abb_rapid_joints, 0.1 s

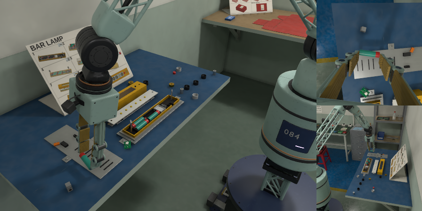R joints 33 43 99 -5 28 -17, 749 -487 847, 14 -14 -98, -22 -97 10, 64. Torso joints 47. Base. Camera 1061 3 1408, -66 -49 -58, -60 80 0
MoveAbsJ [33.2,43.1,98.5,-4.7,27.5,-17.1], vmax, fine, tool0;
g_MoveTo 63.6;
Set_torso [47.3];
Set_base [0.0,0.0,0.0];

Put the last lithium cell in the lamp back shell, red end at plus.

MoveAbsJ [35.7,40.3,101.7,-2.8,29.5,-36.4], vmax, fine, tool0;
g_MoveTo 54.1;
Set_base [0.0,0.1,0.0];
